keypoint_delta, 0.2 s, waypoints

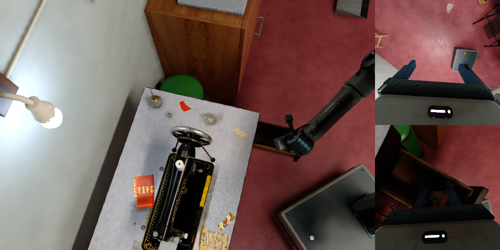R 264 1358 422, -12 92 38, 95 0 31, 45. L 550 732 -651, 0 100 0, -49 0 87, 110. Camera 1395, -8 94 34, 100 9 0

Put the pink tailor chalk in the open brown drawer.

R503511501506500500492500497 L500500501499500499499499499
